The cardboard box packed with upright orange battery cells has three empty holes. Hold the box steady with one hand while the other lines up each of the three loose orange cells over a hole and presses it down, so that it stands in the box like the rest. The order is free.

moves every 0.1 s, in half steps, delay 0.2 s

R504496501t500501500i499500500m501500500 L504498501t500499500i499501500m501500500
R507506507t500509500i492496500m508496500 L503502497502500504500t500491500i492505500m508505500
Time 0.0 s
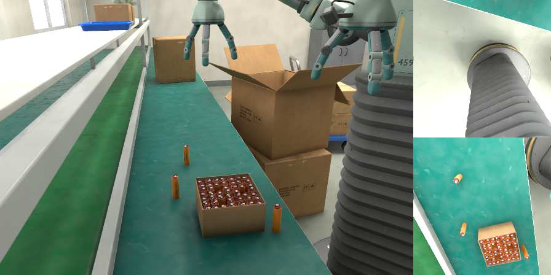C522 R501528482500600500580500440142t500418647i571541647m429541647e537468543 L573529404500600500420500560142t500582647i571459647m429459647e637478375

R513522518t500512500i490494500m510494500 L501510493504500507500t500488500i490506500m510506500
R519546532t500511500i491494500m509494500 L498522484509498514500t500489500i490505500m510506500
R528564543t500508499i491495499m509495499 L498534479513498518500t500492500i491505500m509505500
R533576550t500506500i491495500m509495500 L498540473515496522500t500494500i490505500m510506500
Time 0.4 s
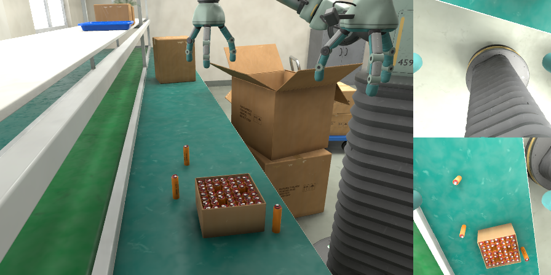C522 R502530484500600500580500440128t500428647i562536647m438536647e537469544 L572530403498600502420497560128t500572647i562464647m438464647e638479374

R537582551t500505500i491495500m509495500 L496542472515498522500t500495500i490506500m510506500
R538586547t500506500i490494500m510494500 L495542470513498524500t500495500i491505500m509505500
R542588540t500507500i490494500m510494500 L493542472516498524500t500493500i496502500m504502500
R546590521500502500500t500508500i490494500m510494500 L496544472516498524500t500492500i497502500m503501500
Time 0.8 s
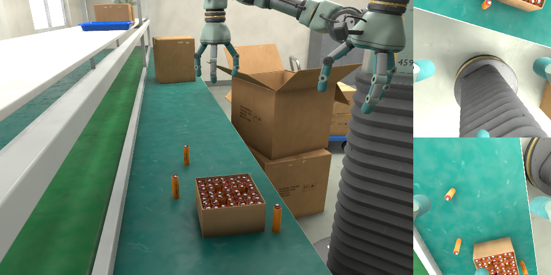C522 R507544492500600500580500440107t500436647i552530647m448530647e538480554 L571537399485598510420482558106t500564647i551470647m449471647e643488366

R548590501500506500500t500508500i490494500m510494500 L496544472516496524500t500502500i498501500m502501500
R547582473500512500500t500508500i490494500m510494500 L496544472515496525500t500499500i492505499m508505499
R544570448501516501500t500508500i490494500m510494500 L493544472515496525500t500497500i500501500m500501500
R539554427501518501500t500508500i489494500m511494500 L493544472515498522500t500495500i498501500m502501500
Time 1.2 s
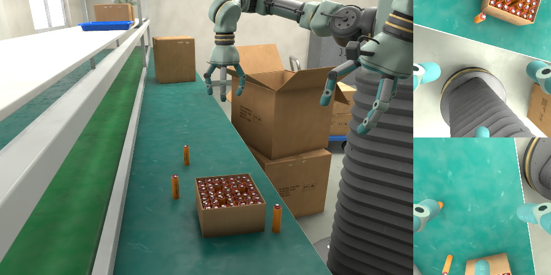C522 R514560495500600499579500438082t500446647i540523647m460523647e540487560 L569545394472594519423466554097t500560647i547473647m453472647e650501359

R534540417500520500500t500511500i490495500m510495500e441682437 L493544472515498522500i503498500m497498500
R530526410500520500500t500512500i495497500m505497500e448694415 L495544473515498522500
R527518404499520499500t500512500i497498500m503498500e457674397 L495544476515498525500i502499500
R525510397500520500500t500505500e459620380 L496544477515498525500
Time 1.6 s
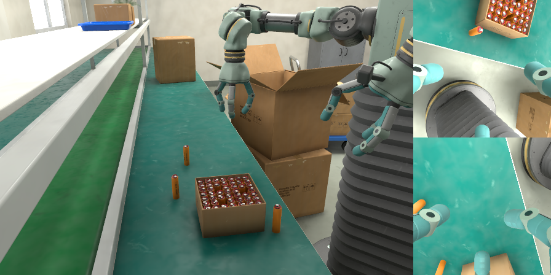C522 R520570482500600500571500430057t500457647i528517647m472517647e531506553 L567553389459587527428451549091t500555647i545474647m454474647e657514355

R525508394500520500500t500503499i494496498m506496498e464572381 L496546475516496524500
R525508394501520501500t500504500i499500500m501500500e467538384 L496548477516496524500
R524508396501518501500t500503499i497498499m503498499e472520386 L494548478515496522500
R524510399500518500500t500506499i495497498m505497498e478512389 L494548483513498524500
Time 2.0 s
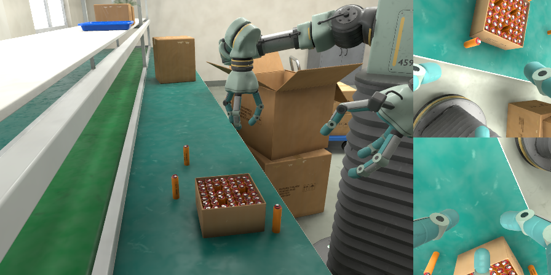C522 R524572465500600500562500422045t500465646i525514646m475514646e524530535 L565560385447578534435437543093t500555647i547473647m453473646e664527354

R524508399500520500500t500501500i501500500m499500500e482506393 L494548483515498525500
R524510399499520501500t500501501i503502501m497502501e487500394 L495550485515498525500
R524508396499520501500e491496396 L495550487516498524500
R524512396499520501500e497496395 L495548490513498521500
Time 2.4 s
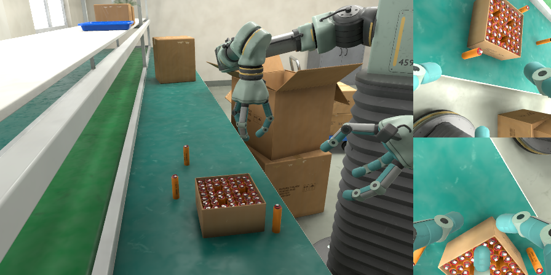C522 R527574447501600501553500415039t500470646i523513645m477513645e520532516 L563569382436566539444425536093t500555647i547473647m453473646e670540355

R522514397500520500500e502496395 L496544493512498517500
R522518400500520500500e508500398 L496536499507498512500
R522522400497518500500e512500402 L497526500
R524526402497518500500 L500516503
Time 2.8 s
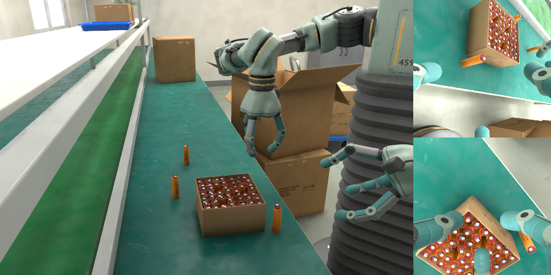C522 R531577428500600501542501409044t500470647i526515647m474515647e519531498 L562577380429555543453416528093t500555647i547473647m453473646e674552359

R522530403499520501500
R521532407499520501500e528512409
R520532417499518501500e528508417 L501498501
R516530433499514501500
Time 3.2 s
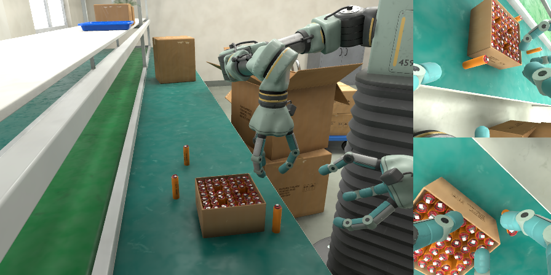C522 R534582411500600501531500405044t500470647i526515647m474515647e522532482 L561580380427553544455415527093t500555647i547473647m453473646e674556361

R513522451500510500500
R507514469
R505506486
R503500494499502501500
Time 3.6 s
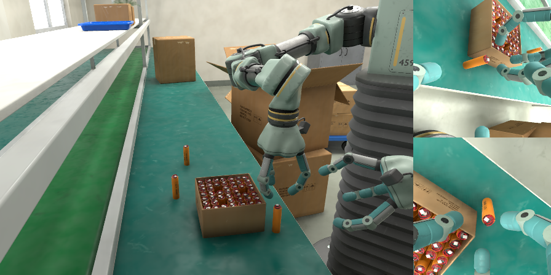C522 R537588400500600501523501403044t500470647i526515647m474515647e526534470 L561581380427553544455415527093t500555647i547473647m453473646e674556361

R503498500
hold
hold
hold
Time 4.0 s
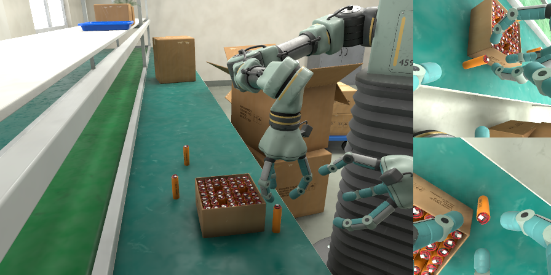C522 R537588398500600500522500403044t500470647i526515647m474515647e527534468 L561581380427553544455415527093t500555647i547473647m453473646e674556361

L503496503
R503494503 L504494504
hold
hold
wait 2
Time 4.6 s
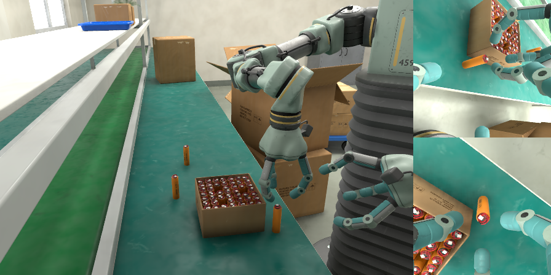C522 R537588398500600500522500403044t500470647i526515647m474515647e527534468 L562580380427553544455415527093t500555647i547473647m453473646e675556361

R501518501499500499500t500509500i493496500m507496500
R500538500499498499500t500513500i490494500m510494500
R500554500t500513500i489494500m511494500
R501550499t500504499i497498499m503498499
R501538499t500506498i493496497m507496497
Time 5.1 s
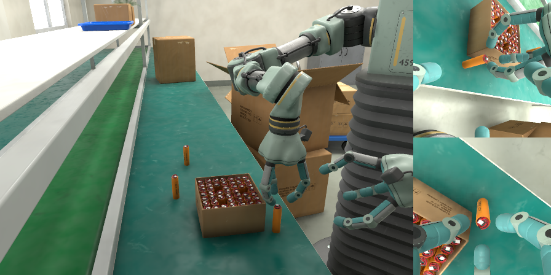C522 R537592398500600500523500403028t500479647i519511647m481511647e527536468 L562580380427553544455415527093t500555647i547473647m453473646e675556361

R503522500t500504500i497498500m503498500
R501510501t500504499i496497499m504497499
Rt500507496i490494495m510494495
Rt500513493i483490489m517490489
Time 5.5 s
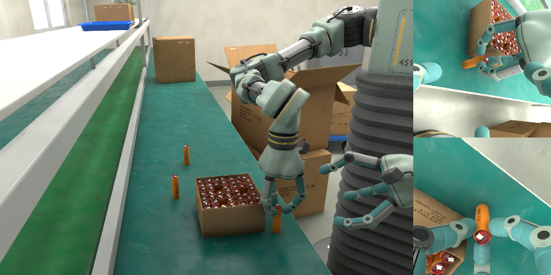C522 R537599398500600500523500403016t500485646i514508646m486508646e529541468 L562580380427553544455415527093t500555647i547473647m453473646e675556361

Ri484491490
Rt500512494i484491490
R501496501m516491490
hold
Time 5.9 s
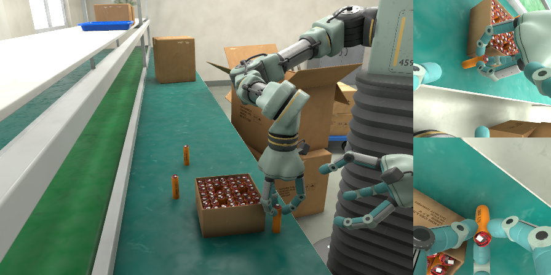C522 R537599398500600500523500403012t500487645i512507645m487507645e529541468 L562580380427553544455415527093t500555647i547473647m453473646e675556361

hold
R501478501 Lt500495499i496502500m505503500
R501458501 L500498503
R501430501 L497498503i496502500
R500414503 L495500506t500495500i496503500m504503500
R489402509 L488504510t500495500i496503500m504503500
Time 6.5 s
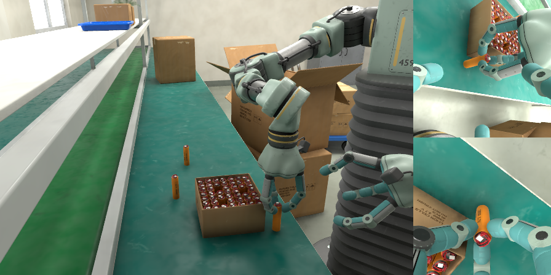C522 R537597398500600500523500403012t500487645i512507645m487507645e529540468 L562580380427553544455415527087t500552646i545474647m456475646e674556361

R474406519500496500500 L479508516t500495500i496503500m504502500
R449428534500492500500 L464516524t500495500i496502500m504502500
R428454548500488500500 L447522533t500495500i495502500m504502500
R414478554501488499500 L429532543t500496500i495502500m504502500
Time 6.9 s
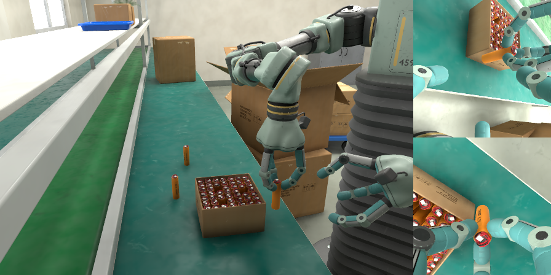C522 R535582399500600500524500403012t500487645i512507645m487507645e525530469 L559581381427553544455415527076t500546646i540477647m461478646e672556362

R414492554503486500500 L418538549t500496500i496502500m504502500
R422498548501488501500 L414542551t500496500i496503500m504502500
R433500542500488503500 L417544551t500496500i496503500m504502500
R446500534499490501500 L426542546t500496500i495503500m504502500
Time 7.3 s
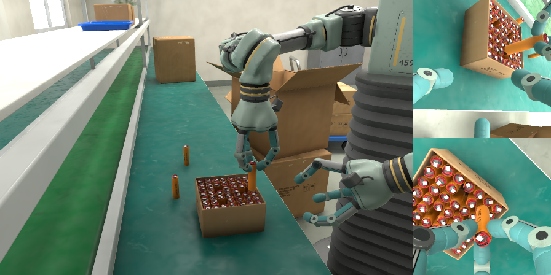C522 R521576407501600500531500405012t500487645i512507645m487507645e521524477 L548587388427553544455415527066t500541646i535479647m465480647e661558368

R456502530500492500500 L439538539t500496500i495503500m504503500
R465504525500494500500 L456528530t500496500i495503500m504503500
R472506521501496501500 L468522522t500496500i495503500m504502500
R478508515 L481512515t500496500i495503500m504502500
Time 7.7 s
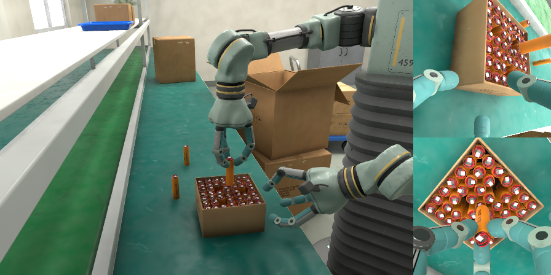C522 R510577414500600500537500407012t500487645i512507645m487507645e519523484 L534595396428553544455415527055t500536646i530483647m469482647e647560377

R485506510 L489506509t500496500i495503500m504502500
R490504507 Lt500496500i495503500m504502500
R495500506500498500500 Lt500496500i495503500m504502500
R499498504m517492490 Lt500496500i495503500m504502500
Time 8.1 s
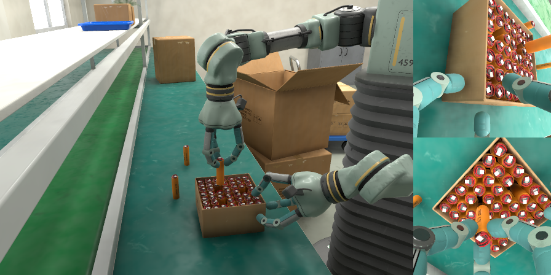C522 R505579417500600500539500408012t500487645i512507645m487507645e519523486 L529598399427553544455415527044t500531646i525486647m474485647e642560382

Lt500496500i495503500m504502500
Lt500496500i495503500m504503500
Lt500496500i499500499m504503500
Lt500496500i500500499m504503500
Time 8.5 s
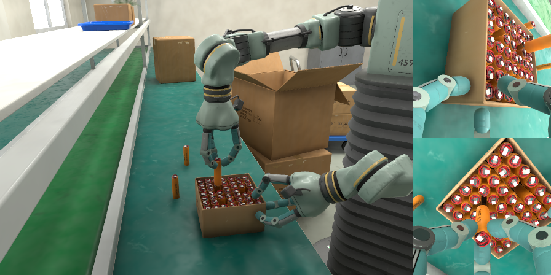C522 R504579417500600500539500408012t500487645i512507645m487507645e519523486 L529598399427553544455415527033t500526646i519489647m478487647e642560382

L503496503t500496500m504502500
Lt500496500m505502500
Lt500496500m500500499
Lt500496500m500500499
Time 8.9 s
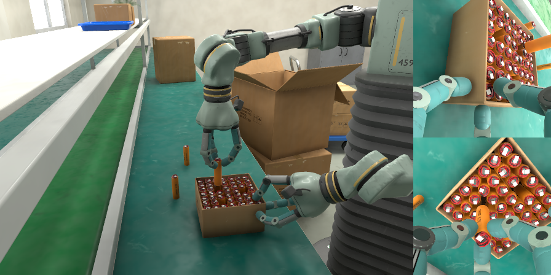C522 R504579417500600500539500408012t500487645i512507645m488507645e519523486 L529598399427553544455415527026t500521646i519489646m482490647e642560382

R503498500 Lt500498500
Lt500498499i496502498m506504498
Lt500496498i493504497m509506497
hold
Li494503498
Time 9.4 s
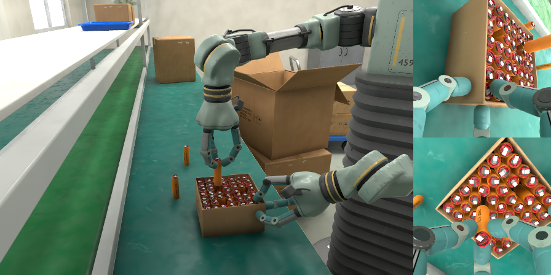C522 R504579417500600500539500408012t500487645i512507645m488507645e519523486 L529598399427553544455415527024t500518646i519489646m482490646e642560382

Lm508504496
hold
Li495502498m508504497
Li495503498
hold
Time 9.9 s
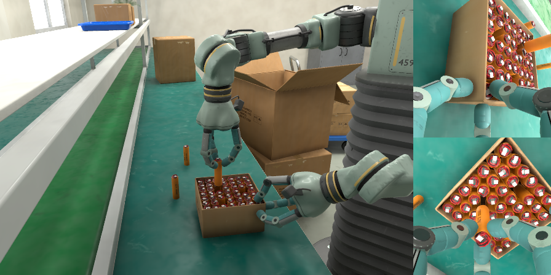C522 R505579417500600500539500408012t500487645i512507645m488507645e519523486 L529598399428553544454415527021t500517646i517491646m484491646e642560382

hold
Lm507504497
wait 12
Rt500511494i483492490
hold
hold
hold
R503498500
R503500497
R503504497
R501506499
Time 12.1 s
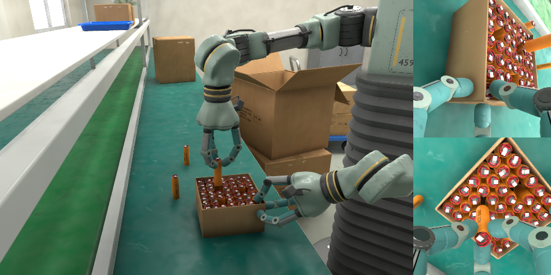C522 R505579417500600500539500408012t500487645i512508645m487507645e519523486 L529598399428553544454415527021t500517646i517491646m484491646e642560382

R503508500
R503510500
R503510500
R501512501
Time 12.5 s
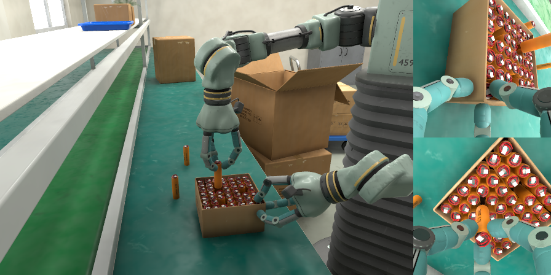C522 R504581417500600500539500408012t500487645i512508645m487507645e519524486 L529598399428553544454415527021t500517646i517491646m484491646e642560382

R503510503
R503512503
R503510500
R503510500
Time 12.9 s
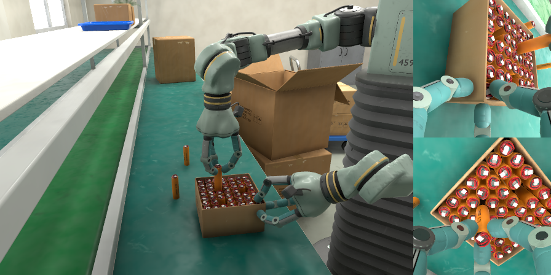C522 R505583417500600500539500408012t500487645i512508645m487507645e519526486 L529598399428553544454415527021t500517646i517491646m484491646e642560382

R503510500
R501510501
R501510501
R503510500
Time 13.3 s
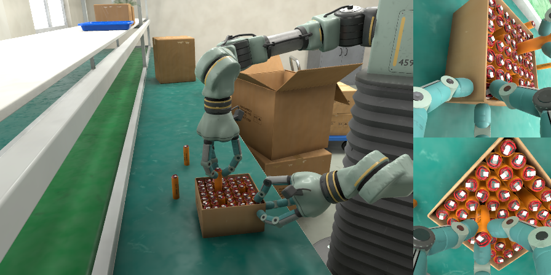C522 R505586417500600500539500408012t500487645i512508645m487507645e520527486 L529598399428553544454415527021t500517646i517491646m484491646e642560382

R503510500
R503510500
R501510501
R503510500
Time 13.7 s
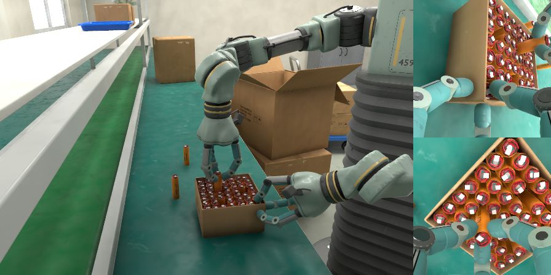C522 R505588417500600500539500408012t500487645i512508645m487507645e520528486 L529598399428553544454415527021t500517646i517491646m484491646e642560382

R504510501
R504510501
R503510503
R501510501
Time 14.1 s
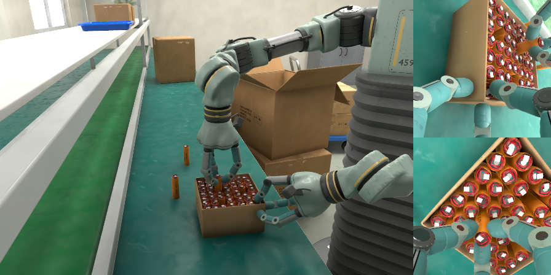C522 R505590417500600500539500408012t500487645i512508645m487507645e520530485 L529598399428553544454415527021t500517646i517491646m484491646e642560382

R503508500
R503504500
hold
hold
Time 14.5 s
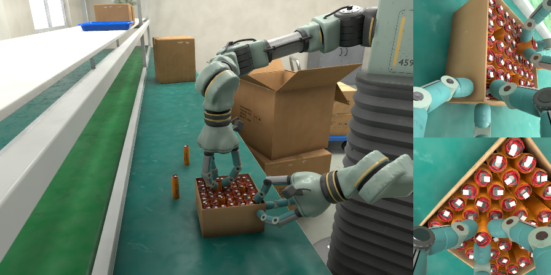C522 R505593417500600500539500408012t500487645i512508645m487507645e520531486 L529598399428553544454415527021t500517646i517491646m484491646e642560382

hold
Rt500508496i487493492m514493492
Rt500503499i496498498m505498498
Rt500499500i501500500m499500500
Rt500498500i502501500m498501500
Rt500497500i502501500m498501500
hold
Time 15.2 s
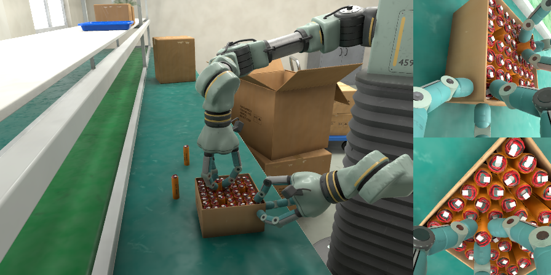C522 R505593417500600500539500408014t500486646i513508645m487508645e521531486 L529598399428553544454415527021t500517646i517491646m484491646e642560382

hold
Rt500498500i501501500m499501500
Rt500497501i502501501m498501501
Rt500497501i502501501
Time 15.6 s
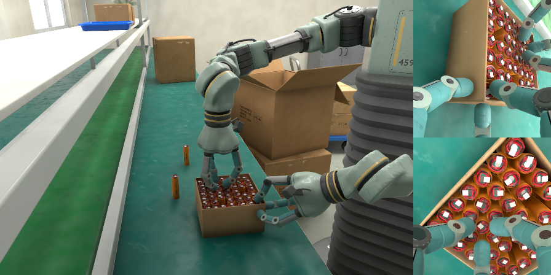C522 R505593417500600500539500408019t500483646i515509645m485509645e521531486 L529598399428553544454415527021t500517646i517491646m484491646e642560382

Ri502501501m498501501
hold
Rt500499500
hold
Ri501500500
Rt500504500i497498500m504498500
hold
Rt500504500i496498500m504498500
Rt500505500i496498500m504498500
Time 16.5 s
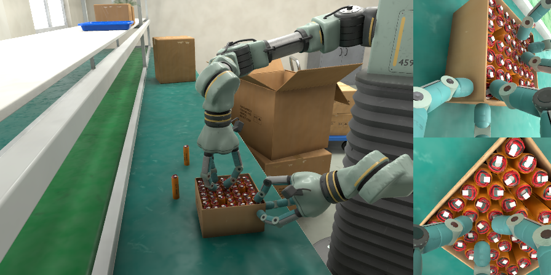C522 R505593417500600500539500408022t500481646i517510646m484509647e521531486 L529598399428553544454415527021t500517646i517491646m484491646e642560382

Ri496498500m504498500
Rt500504500i496498500m504497500
Rt500505500i496498500m504497500
Ri496498500m504497500
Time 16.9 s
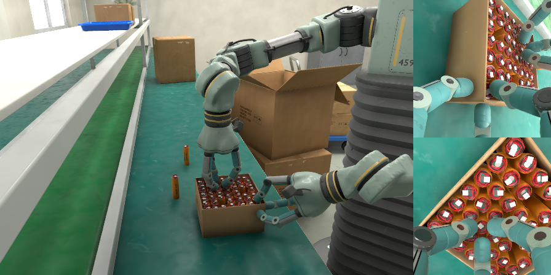C522 R505593417500600500539500408012t500486646i512507646m488507647e521531486 L529598399428553544454415527021t500517646i517491646m484491646e642560382

Rt500505500i496498500m505498500
Rt500505500i496497500m505498500
Rt500505500i496497500m504498500
Rt500501499i498499499m502498498
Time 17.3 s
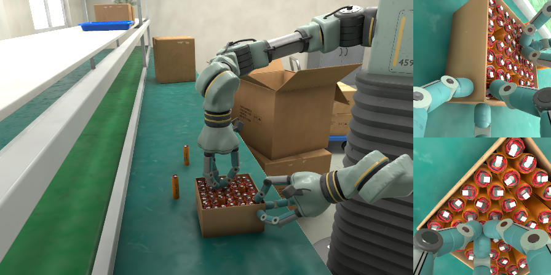C522 R505593417500600500539500408002t500492647i508505647m493504647e521531486 L529598399428553544454415527021t500517646i517491646m484491646e642560382

Rt500505498i494496497m507496496
Rm507495496
Rm507496497
R503498500
hold
R503500500
R501502501
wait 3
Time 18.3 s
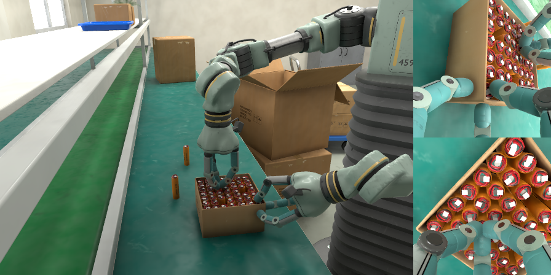C522 R505593417500600500539500408000t500493647i507504647m494504647e521531485 L529598399428553544454415527021t500517646i517491646m484491646e642560382

Rm506497497
hold
Rt500504498
Rt500504497
Rm505497497
hold
Rt500504498
Rm505498497
hold
Rt500504498
Ri495497497
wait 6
Rt500503498
hold
hold
hold
hold
hold
Ri496497497
hold
hold
hold
hold
hold
Rm504498498
hold
hold
R500484503
R493468507500498500500t500498499i500500499m500501499
R470456524500490500500t500487500i510506500m489507500
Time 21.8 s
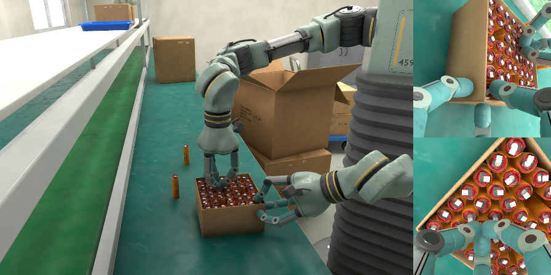C522 R504593417500600500539500408000t500492646i507503646m494504647e521531485 L529598399428553544454415527021t500517646i517491646m484491646e642560382

R442458541500482500500t500483499i518511500m480513500
R417474559500476500500t500479501i518511501m480512501
R403490568500474500500
R405504567500474500500t500493500m494503500
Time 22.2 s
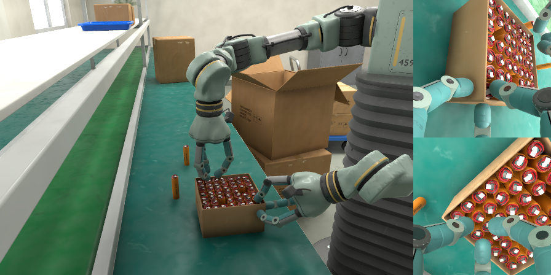C522 R498587421500600500545500411026t500479646i518510646m482511647e519527488 L529598399428553544455415527021t500517646i517491646m484491646e642560382

R414510559499478501500
R435512546499482501500
R454512534499488501500
R477508519500492500500t500501501m501499500
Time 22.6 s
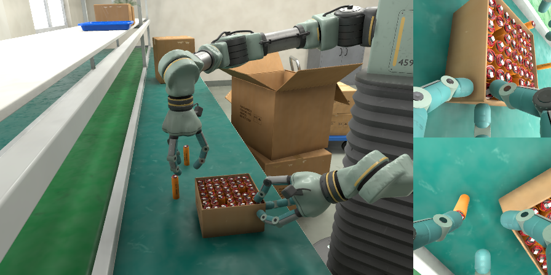C522 R482588432500600500558500418046t500469646i527515647m473516647e518525492 L529598399428553544454415527021t500517646i517491646m484491646e642560382

hold
R500498503
hold
hold
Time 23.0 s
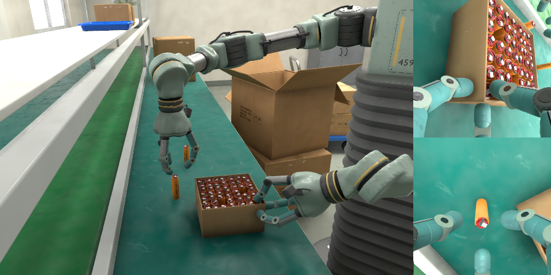C522 R477590435501600500562499421045t500470647i527515647m474516647e518525493 L529598399428553544454415527021t500517646i517491646m484491646e642560382

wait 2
R503514497501500501500t500505500i496498500m503498500
R500532494t500513500i489494500m511493500
R501544493t500513500i489494500
R501542496500500503500i489494499m511493499
R503530500t500506498i493496497m507496497
